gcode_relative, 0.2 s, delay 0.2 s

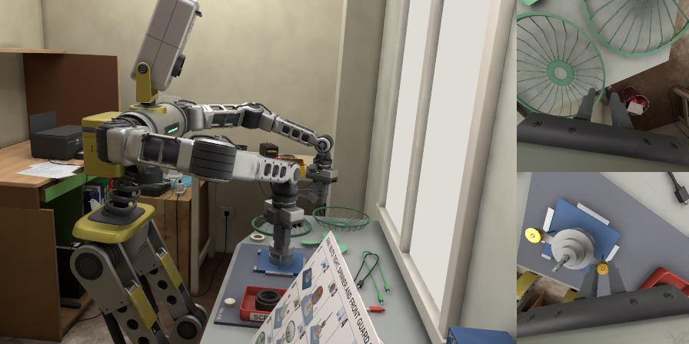R 449 -100 83, 0 0 -100, 71 -70 0, 19. L 540 404 73, 0 0 -100, -82 58 0, 28. Base. Camera 544 -1234 579, -14 96 -25, 99 16 4

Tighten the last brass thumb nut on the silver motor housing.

T1 G91 G1 X-0.3 Y0.1 Z-0.1 A0.0 B0.1 C-25.2 S13.8
